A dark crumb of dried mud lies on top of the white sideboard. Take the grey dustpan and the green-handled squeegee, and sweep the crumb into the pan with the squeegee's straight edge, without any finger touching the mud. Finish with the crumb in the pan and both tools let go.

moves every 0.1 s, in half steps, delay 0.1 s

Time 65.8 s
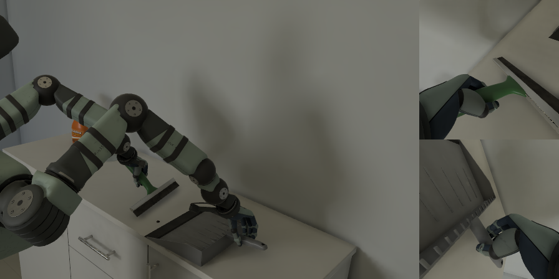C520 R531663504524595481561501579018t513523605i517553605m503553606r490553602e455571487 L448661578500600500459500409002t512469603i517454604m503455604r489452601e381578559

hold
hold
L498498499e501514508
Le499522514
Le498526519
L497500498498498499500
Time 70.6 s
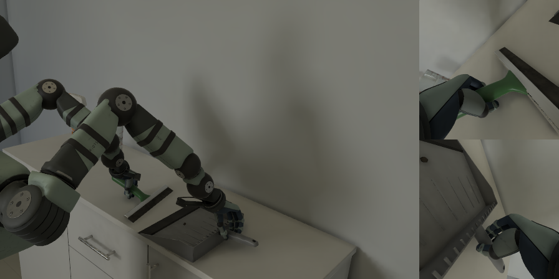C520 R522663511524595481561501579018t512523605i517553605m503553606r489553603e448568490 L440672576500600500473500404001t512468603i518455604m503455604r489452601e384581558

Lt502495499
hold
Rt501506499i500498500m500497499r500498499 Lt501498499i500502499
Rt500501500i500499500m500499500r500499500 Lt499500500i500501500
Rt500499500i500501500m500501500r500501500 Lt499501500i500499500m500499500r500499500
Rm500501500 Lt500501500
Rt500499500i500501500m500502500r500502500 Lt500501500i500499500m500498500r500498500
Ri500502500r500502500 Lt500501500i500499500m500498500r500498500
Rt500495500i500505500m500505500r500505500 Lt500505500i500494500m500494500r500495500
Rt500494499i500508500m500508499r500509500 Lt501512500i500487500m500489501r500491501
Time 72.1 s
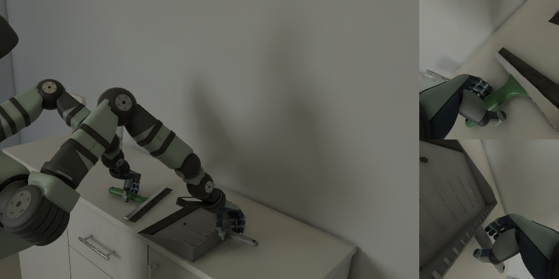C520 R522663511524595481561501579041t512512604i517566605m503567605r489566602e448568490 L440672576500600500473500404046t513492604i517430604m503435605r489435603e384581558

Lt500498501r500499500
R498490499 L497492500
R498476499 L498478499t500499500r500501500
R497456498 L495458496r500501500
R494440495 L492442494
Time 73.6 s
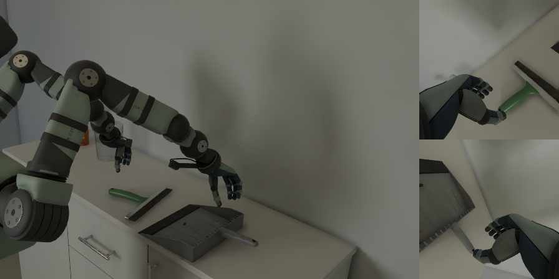C520 R517633506524595481561501579042t512512604i517566605m503567605r489567602e434551476 L435642571500600500473500404048t512491605i517431605m503430605r489430602e372560548

hold
hold
hold
hold
hold
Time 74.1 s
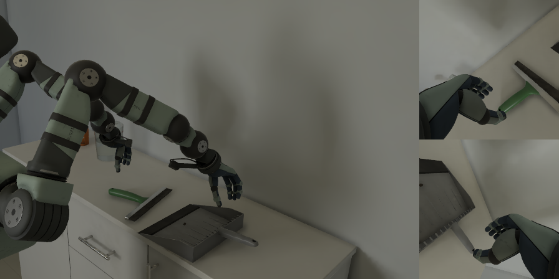C520 R517633506524595481561501579042t512512604i517566605m503567605r489567602e434551476 L435642571500600500473500404048t512491605i517431605m503430605r489430602e372560548

hold
hold
hold
hold
hold
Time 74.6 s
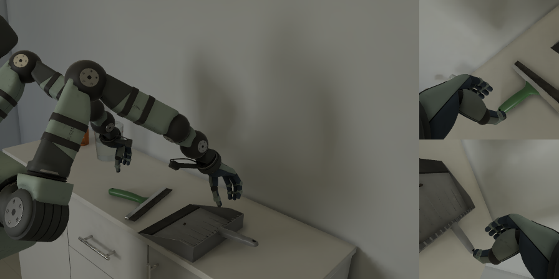C520 R517633506524595481561501579042t512512604i517566605m503567605r489567602e434551476 L435642571500600500473500404048t512491605i517431605m503430605r489430602e372560548

done
